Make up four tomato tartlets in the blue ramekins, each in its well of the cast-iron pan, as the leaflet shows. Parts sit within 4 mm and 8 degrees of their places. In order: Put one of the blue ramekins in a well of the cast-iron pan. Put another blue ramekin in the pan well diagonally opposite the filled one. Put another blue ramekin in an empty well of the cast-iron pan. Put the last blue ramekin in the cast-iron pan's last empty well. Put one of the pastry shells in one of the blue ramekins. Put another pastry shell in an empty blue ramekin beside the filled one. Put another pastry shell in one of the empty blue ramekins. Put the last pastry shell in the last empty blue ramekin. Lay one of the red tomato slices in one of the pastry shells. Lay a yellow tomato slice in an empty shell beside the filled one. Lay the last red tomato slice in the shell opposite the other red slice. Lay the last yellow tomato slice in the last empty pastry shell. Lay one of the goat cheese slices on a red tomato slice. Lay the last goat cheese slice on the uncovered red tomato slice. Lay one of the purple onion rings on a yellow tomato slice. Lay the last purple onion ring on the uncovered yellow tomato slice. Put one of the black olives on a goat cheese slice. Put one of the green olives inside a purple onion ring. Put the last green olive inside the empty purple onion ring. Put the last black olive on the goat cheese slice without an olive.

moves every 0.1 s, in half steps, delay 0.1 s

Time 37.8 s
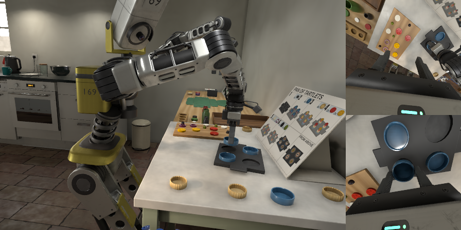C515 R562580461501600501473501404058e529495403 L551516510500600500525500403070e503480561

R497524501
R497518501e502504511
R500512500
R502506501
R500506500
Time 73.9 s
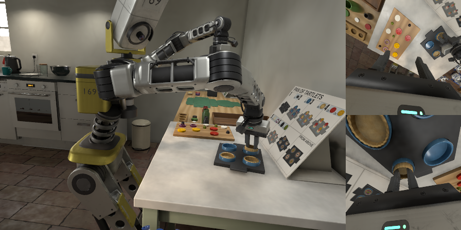C515 R582585455519594528417500555020e530508386 L551516510500600500525500403070e503480561

hold
hold
R500500500
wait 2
R498504499
R498506499500500500492
hold
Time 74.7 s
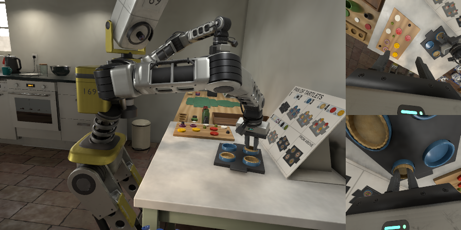C515 R581586455519594528417500555020e530508386 L551516510500600500525500403070e503480561

R500502500
hold
R500498500 L502502501500498500460
R500486500 L513516506500490500460
R498472499 L526534512500482500464
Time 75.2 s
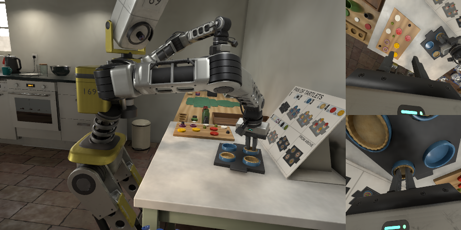C515 R581585455519594528417500555012e530508386 L552518511500600500528500404030e503481561

R495464492499492502500 L539550517500476500500
R489458484495482504500 L548560521500472500500
R483448470492474505500 L553566524500470500500
R475440461491472504500 L555570525500468500500e520520494
R469434452491470504500 L555570525501468498500
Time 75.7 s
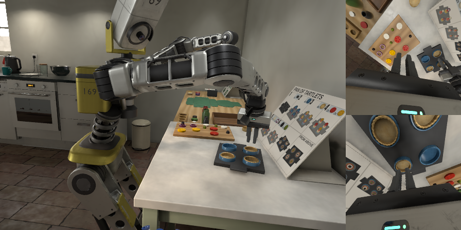C515 R579574450513595527409500543012e528504382 L564532516499600500549500413013e507486561

R466432450491470504500 L553568524501470498500
R467432448491470504500 L553568524500470500500
R467432448491470504500 L555568525500470500500
R467432448489470502500e470462472 L556568524501470498500
R468432446489470502500e471464475 L554568523501470498500
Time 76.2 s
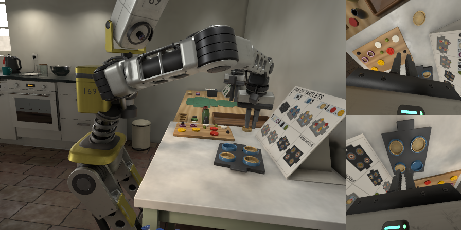C515 R570556437504598521401501516012e521496371 L579551523499600500573501431013e514493557

R468430446489470502500 L555568525499470497500
R467430448489470502500 L556568524499470497500
R467432448488470500500 L556570524500470500500
R467432448488470500500 L554568523500470500500
R468432446488470500500 L550564522501470498500
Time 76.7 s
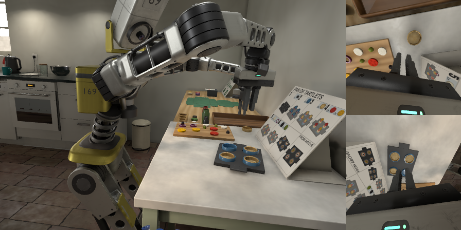C515 R560537422500599511401501487012e513487364 L593570529499600500589501455013e524505549

R467430448489470498500 L547556520501472498500
R467434451489470498500 L536540514501480498500
R471440453489470498500e469480485 L522524507499488497500
R478454464494478498500e476484489 L512512503499494497500
R485470479496486500500
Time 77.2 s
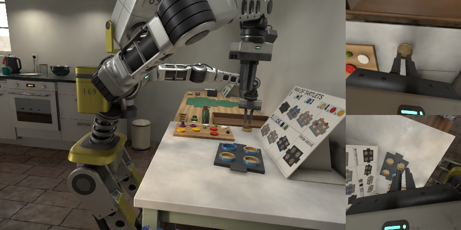C515 R552519409500600502408501460012e504482358 L602582534500600500596500473013e531518535

R493486489496492500500 L503502499
R499494494
hold
R500500500500500500500
hold
R500500500
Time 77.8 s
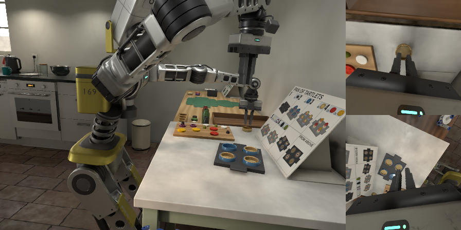C515 R551516407500600500410500456012e502481357 L603582533501600500596499473013e531519534

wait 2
L500514500
L500528500
L500530500
L502524501
L500518500
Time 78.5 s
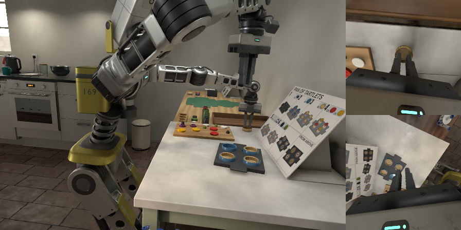C515 R551516407500600500410500456012e502481357 L603586534500600500596500473013e531521533

L500512500
L500508500
L501504498499500502510
hold
hold
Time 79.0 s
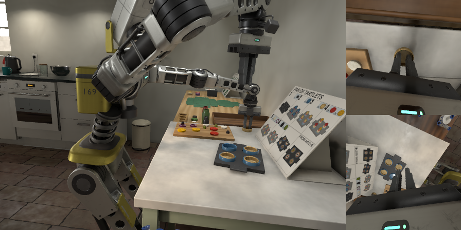C515 R551516407500600500410500456012e502481357 L603589533500600500596500473021e532525528

L499500502
hold
hold
hold
L500492500
L500480500
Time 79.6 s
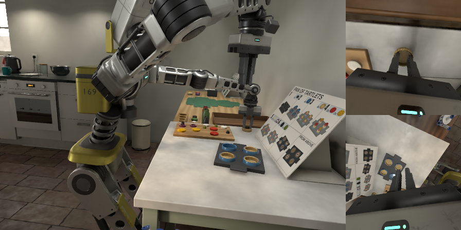C515 R551516407500600500410500456012e502481357 L603589534500600500596500473021e532524529

L498466496
L492458486
L480462464
L467472444e483444546
L457484430
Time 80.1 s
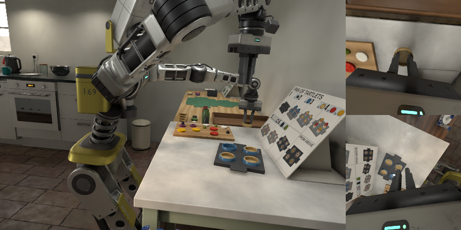C515 R551516407500600500410500456012e502481357 L601581530500600500596500473021e530516537

L450496421
L451502417500500500500
L453500418
L451500417
L451500417
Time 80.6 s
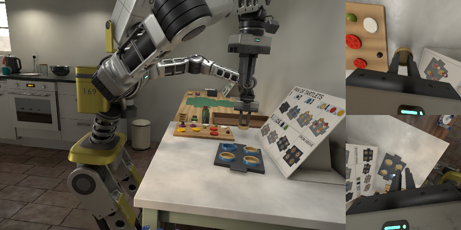C515 R551516407500600500410500456012e502481357 L587579507501600500596500473021e527505542

L453502418
L453500418
L452500420e507482467
L452500420
L452502420
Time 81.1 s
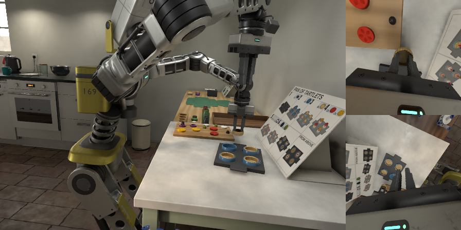C515 R551516407500600500410500456012e502481357 L574580484500600500596500473021e529501534

L454500419
L457500426
L461500435
L471502453
L482500469
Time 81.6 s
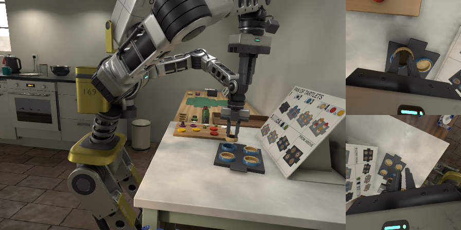C515 R551516407500600500410500456012e502481357 L563580466500600500596500473020e530500525

L491500485
L497500493
hold
hold
hold
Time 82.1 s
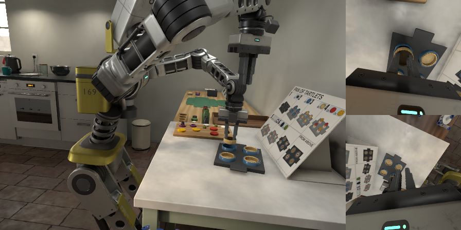C515 R551516407500600500410500456012e502481357 L561580462500600500596500473020e531500522

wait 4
L499512497
L499526494
L499528494
L500522496500500500500
L501516498
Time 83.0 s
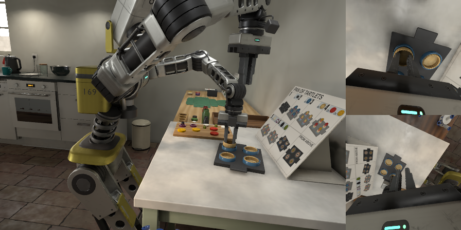C515 R551516407500600500410500456012e502481357 L561584461500600500596500473020e531502521

L500512500
L500508500
L500506500
hold
hold
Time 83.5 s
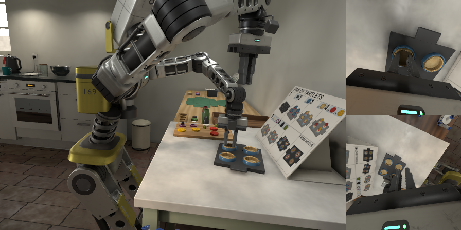C515 R551516407500600500410500456012e502481357 L561587461500600500596500473020e532504520

hold
L500500500500500500491
hold
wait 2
L500494500
L500480500
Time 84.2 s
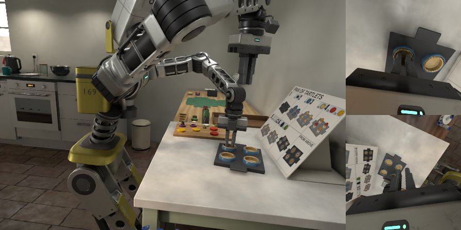C515 R551516407500600500410500456012e502481357 L561587461500600500596500473011e532504520

L498472511500496500500
L496472526500488500500e491470522
L492478542500480500540e488472537
L489486562500476500540e485478554
L486492574500474500540
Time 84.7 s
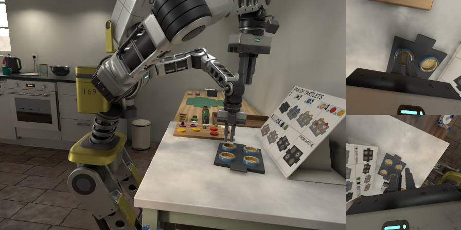C515 R551516407500600500410500456012e502481357 L560581466500600500598500481013e530499525

L487494577500474500510
L487496577502474501500
L485498576502474501500
L485498576499472502500
L487496577500472500500
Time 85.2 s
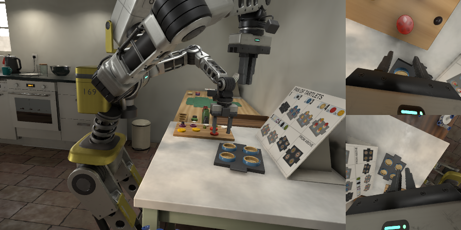C515 R551516407500600500410500456012e502481357 L556580486500600500600500506054e523495543

L489498566500478500500e469506556
L491498548502484501500e477512544
L493500529502490501500
L499500513
L498500506
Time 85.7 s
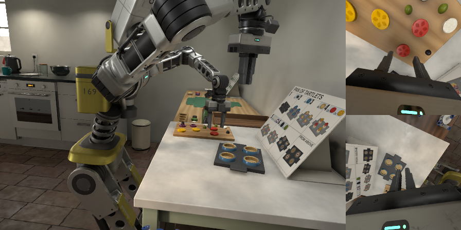C515 R551516407500600500410500456012e502481357 L553579502500600500597500525054e516496557

hold
hold
hold
L500512500
L497526501
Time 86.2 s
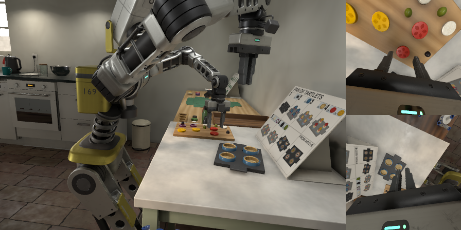C515 R551516407500600500410500456012e502481357 L553579502500600500597500525054e516496557

L496530502
L497526501e505520503
L500518500e503522507
L500512500500498500500e501518506
L500506500e500510504
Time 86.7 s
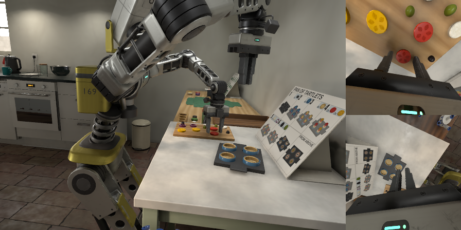C515 R551516407500600500410500456012e502481357 L553586503500600500597500525054e517501558

hold
hold
L500502500500500500481
hold
L500500500
hold
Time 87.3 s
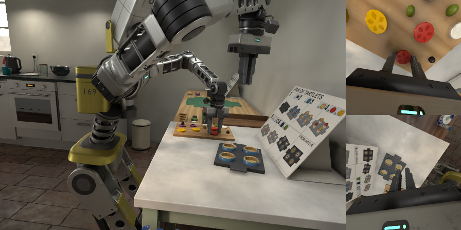C515 R551516407500600500410500456012e502481357 L553586503500600500597500525039e517502558

hold
hold
L500492500
L501482498
L502472485
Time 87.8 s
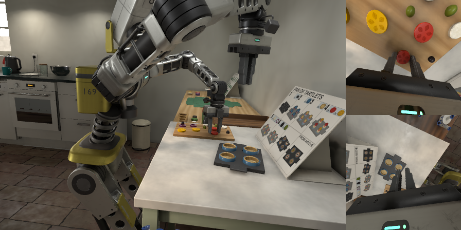C515 R551516407500600500410500456012e502481357 L553585503500600500597500525036e517502558

L505470470
L512478448
L513488430
L516496423
L515500420
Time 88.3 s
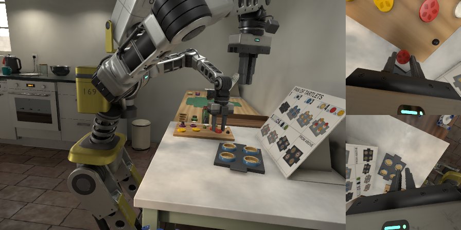C515 R551516407500600500410500456012e502481357 L555580490500600500597500525036e521499550

L515500420
L514500421e526502429
L515500424e521500430
L514500429
L511502445
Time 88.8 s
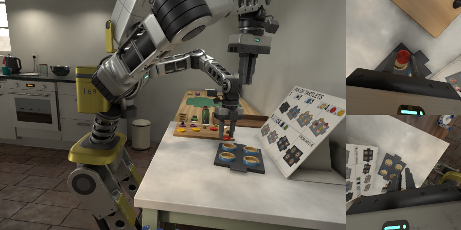C515 R551516407500600500410500456012e502481357 L560580467500600500597500525036e530501528

L508500465
L503500483
L502500494
hold
hold
hold
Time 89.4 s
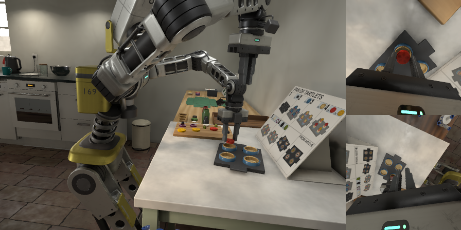C515 R551516407500600500410500456012e502481357 L561580462500600500597500525036e531502523

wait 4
L501508498
L502516497
L502516497
L501512498
L500510500
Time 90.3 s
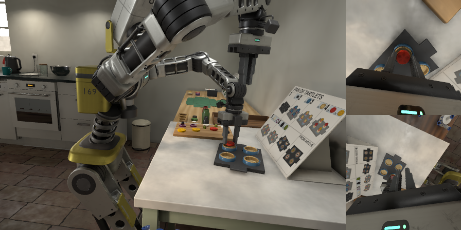C515 R551516407500600500410500456012e502481357 L561583461500600500597500525036e531503522

L500508500
hold
L500502500
L500502500
hold
